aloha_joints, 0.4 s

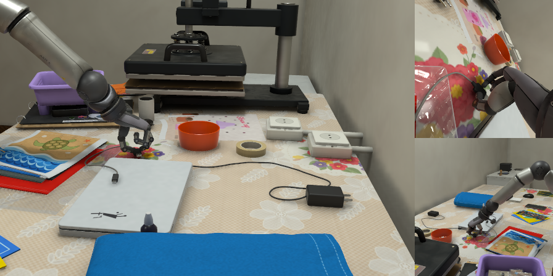R joints 147 29 -28 93 37 -11 -61, 501 -461 13, -1 -7 -100, 96 -27 1, 8, tips 15 24 91, 15 51 92, 5 38 53, -9 36 47. Torso joints 578. Camera 5 -1340 430, 59 72 -35, 78 -63 2
[2.572, 0.505, -0.496, 1.629, 0.645, -0.192, -1.072, 0.10, 0.015, 0.024, 0.091, 0.015, 0.051, 0.092, 0.005, 0.038, 0.053, -0.009, 0.036, 0.047, 0.578]

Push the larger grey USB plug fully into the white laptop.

[2.358, 0.311, -0.609, 1.495, 0.850, -0.254, -0.825, 0.00, 0.016, 0.036, 0.085, 0.017, 0.038, 0.085, 0.005, 0.038, 0.053, -0.009, 0.036, 0.046, 0.578]
